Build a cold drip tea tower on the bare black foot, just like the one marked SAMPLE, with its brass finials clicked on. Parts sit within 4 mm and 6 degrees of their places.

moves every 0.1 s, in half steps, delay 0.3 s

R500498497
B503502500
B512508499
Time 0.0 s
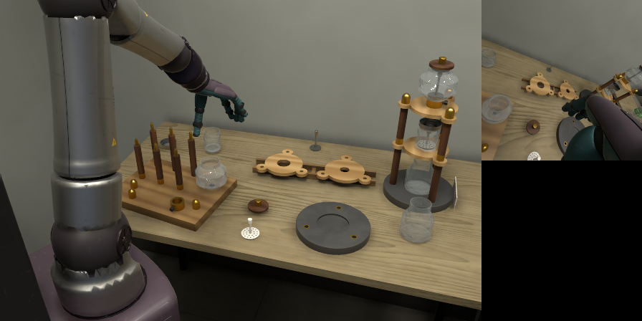C531 R483633510500600500572500569096t515488623i521606624m504606625r487607622l472604602e447535415

B525516498
B537523497
B545528497
B550532496
B553533496
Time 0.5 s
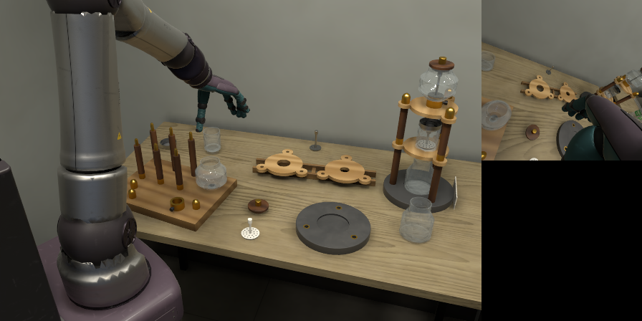C531 R486632520500600500572500569096t515488623i521606624m504606625r487607622l472604602e450535425

B552533496
B547530496
B540525497
B530519498
B519511499
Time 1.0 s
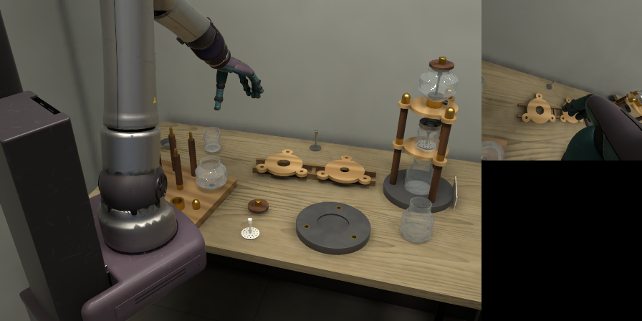C531 R496633551500600499573501568096t515488623i521606624m504606625r487607622l472604602e458535456

hold
hold
hold
hold
hold
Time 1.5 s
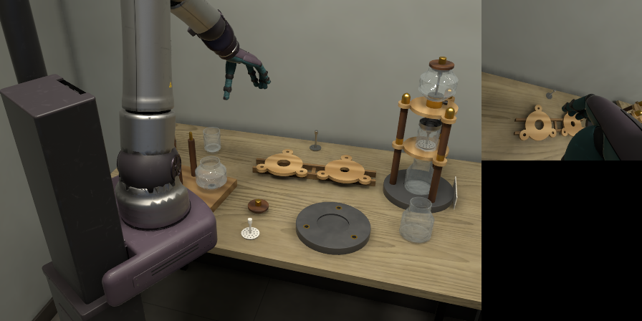C531 R499632559500600500574500568096t515488623i521606624m504606625r487607622l472604602e461535465

hold
hold
hold
hold
Ri501500500r500487501l500497502
Ri502500500m501500500r500460494l502476507
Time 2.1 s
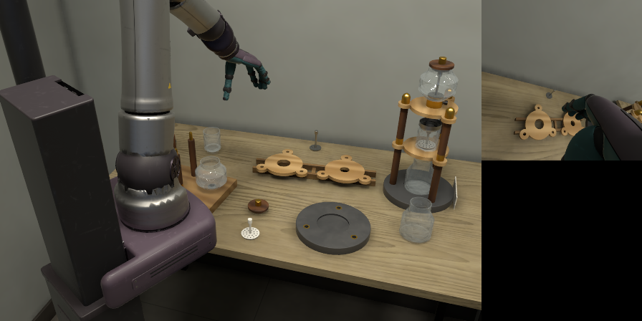C531 R499633560500600500574500568096t515488623i521606624m504606625r487607622l472604602e461535465

Ri502500500m502500500r502440468l506444494
Rm502500500r503451451l507440465
Rr503478455l504464454
Rl501493468
Rr500500492l500501487
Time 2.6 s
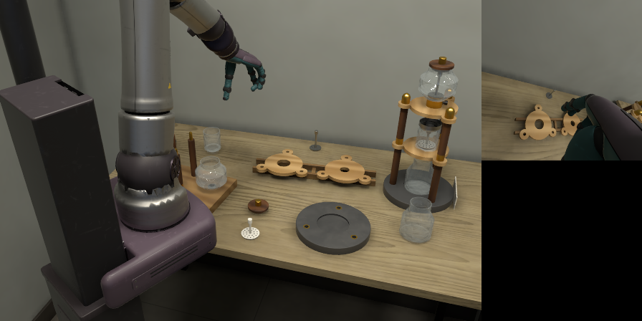C531 R499633560500600500574500568096t515488623i523605624m506606625r489544591l477547595e461535465

Rt500502501i500497501m500498500r500500497l501501495
R511492491t500512501i500485501m500488500
R527484483500498500500t500511501m500488500
R556486467500496500500t500511501m500488500
R580496452500494500500t500509501i500499500m500496500r500500499l500500499
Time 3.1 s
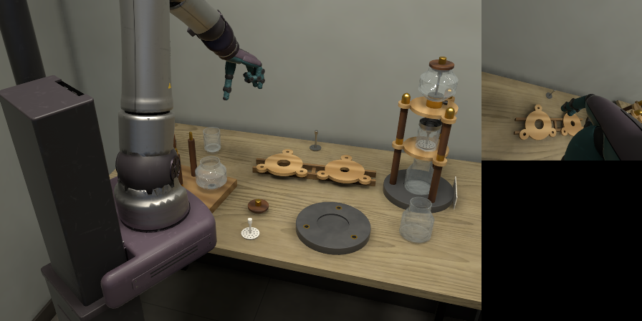C531 R500632559500600500573500568086t515495624i523595626m506599625r490540566l479539560e461535465

R599508441500492500500t500501500i501500500r499500500
R608516436500490500500t500509500i500494500m500495500r500500499
R612522435502488499500t501523499i499487500m500488499r500500497l500500498
R611528436502488499500t500499500i500501500m500499500r500500501l500500501
R610530435502486499500l500500501
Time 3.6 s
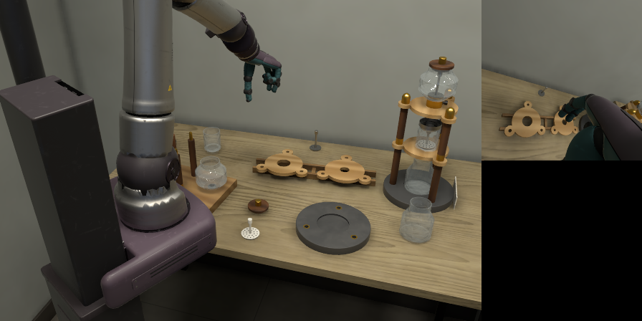C531 R516632550500600499570501571071t515504625i524589625m506591625r490540566l479539559e465534461

R610532435500486500500r500500502
R610534435500486500500
R610534435500486500500t500498499m500501500
R610536435502484499500
R608536436502484499500
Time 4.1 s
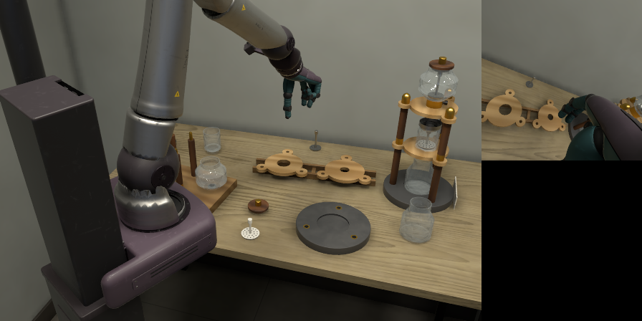C531 R540639537500600499563501578071t515504625i524590626m506590625r490540566l479539560e480537458

R608538436502484499500
R606538437500486500500
R606540437500486500500
R605542438502486499500
R605544438502486499500
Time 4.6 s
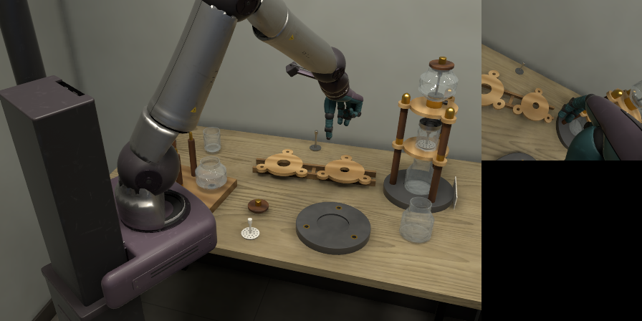C531 R566648522500600500552500585072t515503624i524590625m506590625r490540566l479539560e501545447

R605544438502486499500
R605546438500488500500
R603548440500488500500
R602550441500490500500
R599552441502490499500
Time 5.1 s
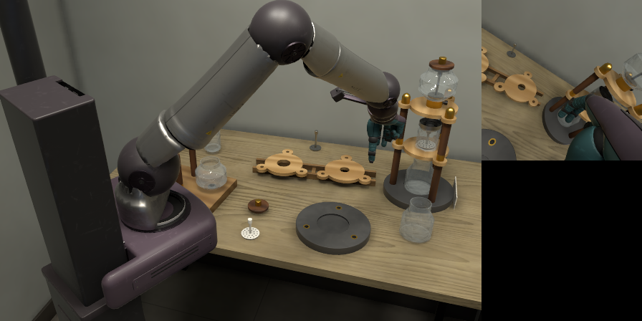C531 R587657510500600500544500590072t515503624i524590625m506590625r490540566l479539560e520560436

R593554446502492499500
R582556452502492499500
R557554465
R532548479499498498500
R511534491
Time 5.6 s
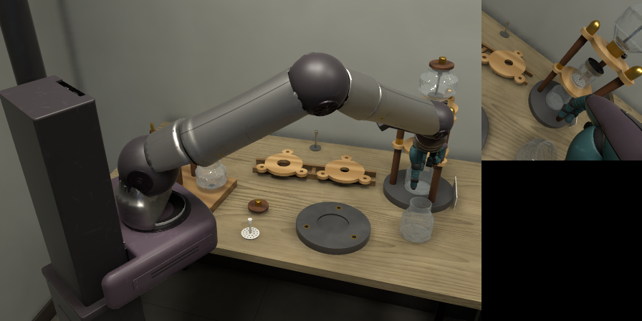C531 R609669498500600501537499593072t515503624i524590625m506590625r490540566l479539560e533580431

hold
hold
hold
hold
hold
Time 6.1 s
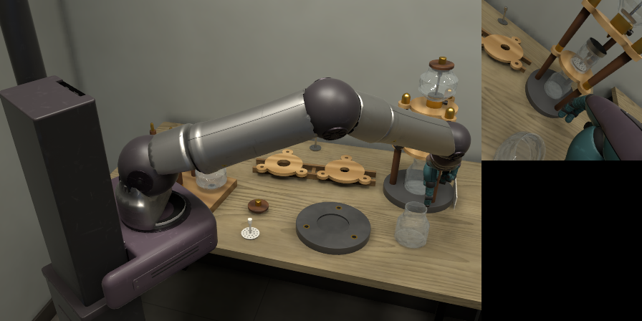C531 R613676496500600500536500593072t515503624i524590625m506590625r490540566l479539560e536587431

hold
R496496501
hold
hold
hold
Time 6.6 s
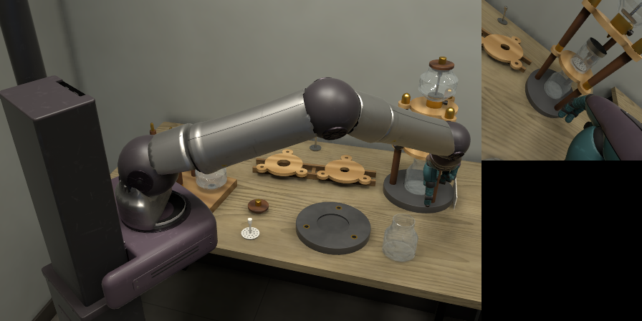C531 R613676496500600500536500593072t515503624i524590625m506590625r490540566l479539560e536586431

R484480487500498500500
R468466474500494500500
R442460452500490500500
R423472436500486500500e458456425
R415492430500484500500
R423510436500486500500
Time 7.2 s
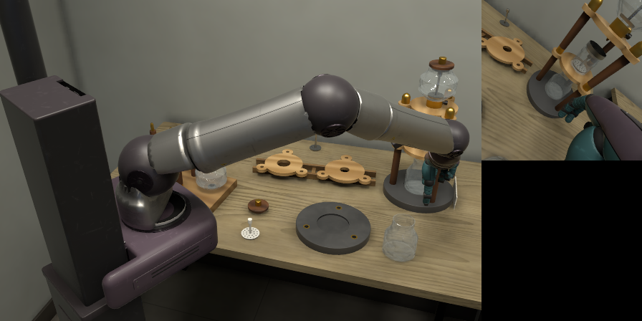C531 R608672492500600500534500594072t515503624i524590625m506590625r490540566l479539560e533581426

R447526456
R471534477
R488528492
hold
hold
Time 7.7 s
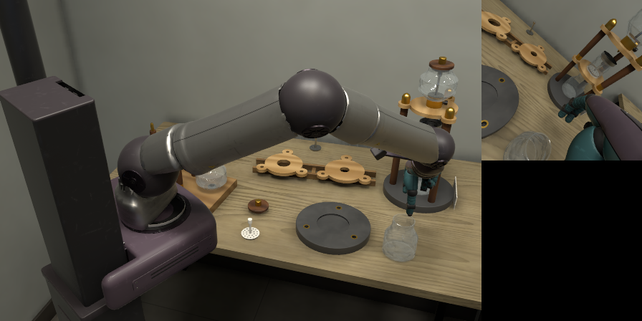C531 R595674480501600500526500597072t515503624i524590625m506590625r490540566l479539560e526577413

hold
hold
R499514498500498500500
R499530498
R499542498
R500544500
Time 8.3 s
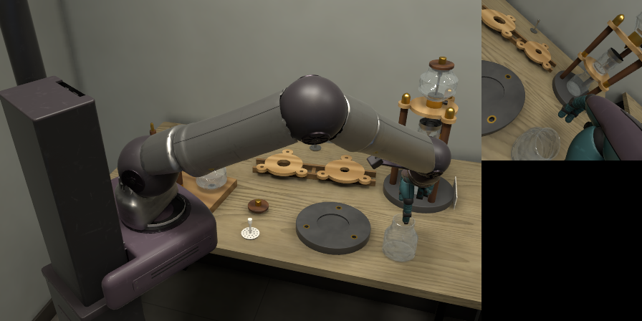C531 R594676480500600500526500597072t515503624i524590625m506590625r490540566l479539560e527579413

R498542501
R498536501
R497524500
R497510500
hold
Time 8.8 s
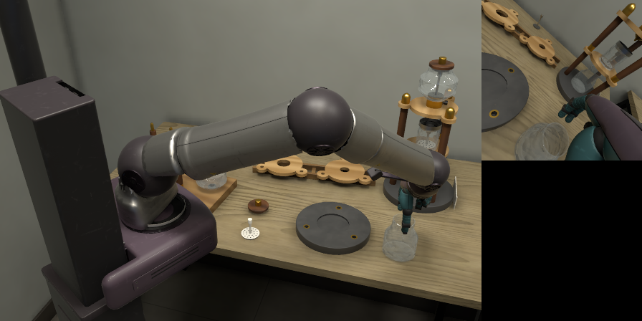C531 R595685480500600500525500597072t515503624i524590625m506590625r490540566l479539560e530585412

Rt500507500i500495500m500494500
Rt500514500i500489500m500488500
Rt500513500i500489500m500488500
Rt500512500i500488500m500488500
Rt500501500i500499500m500499500
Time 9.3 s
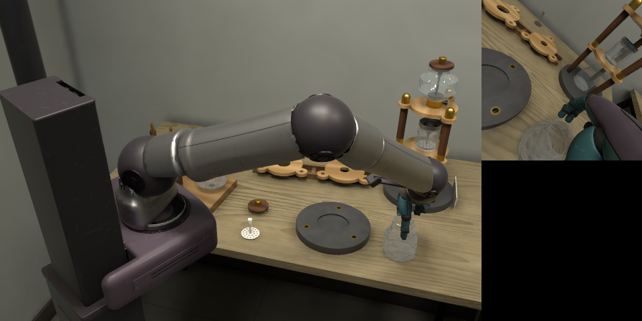C531 R595687480500600500525500597065t515507624i524587626m506587625r490540566l479539560e530586412

Rt500507500i500499500m500498499r500500498l500500498
Rt501515498i499496499m500495498r500500497l501500497
Rt501519497i499492499m500492498r500500497
R498496501t501517497m500492498r500500497l501501497
R497484500t501520496i499488498m500488497r500500497
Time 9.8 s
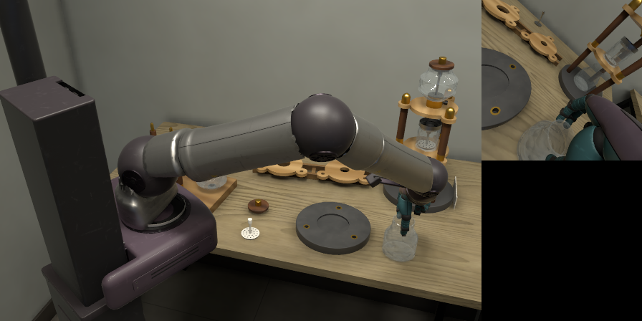C531 R595687480500600500525500597046t515517625i524578626m506578625r490540564l479539558e530586412

R497470500r500500497l500500498
R497458500r500500497l500500498
R497454500
R497468500r500501497l500501498
hold
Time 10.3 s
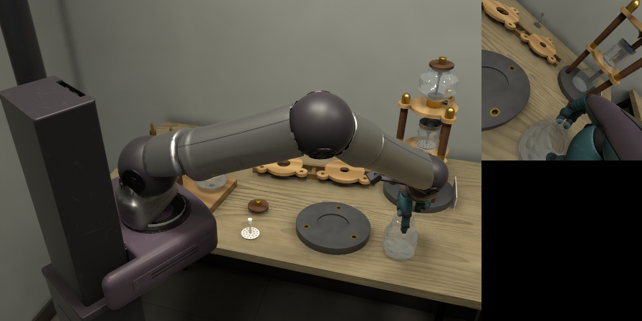C531 R595684480500600500525500597044t515518624i524577625m506577625r490540560l479540554e529583412

R497494500
Rr499501499l500501498
hold
R496494501
R488480507r500502499
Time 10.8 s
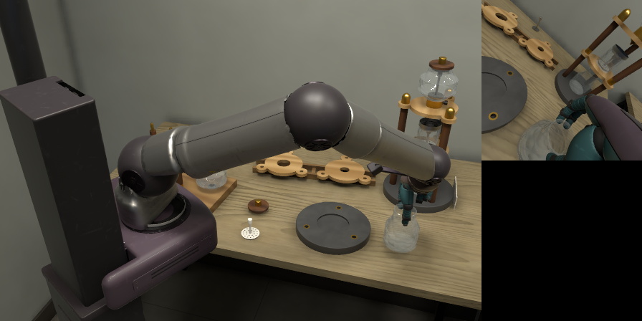C531 R595680480500600500525500597044t515518625i524577625m506577625r490541557l478541552e528581412

R473462515500498500500
R446450532500496500500
R421450545500494500500
R402460558500492500500
R396472563500492500500
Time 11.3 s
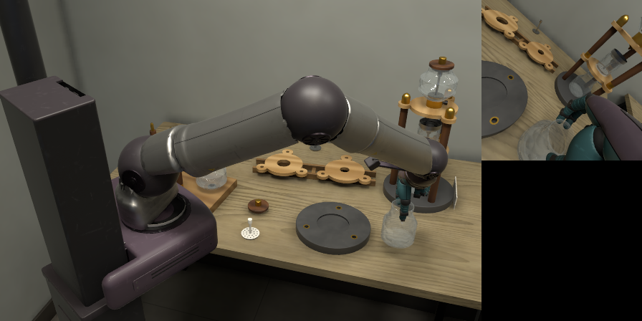C531 R591675482500600500524500597044t515518625i524577625m506577625r490543556l478542551e525576413

R394484563500492500500
R394492563500492500500
R401504556500492500500
R415516551501494502500
R443530535501496502500
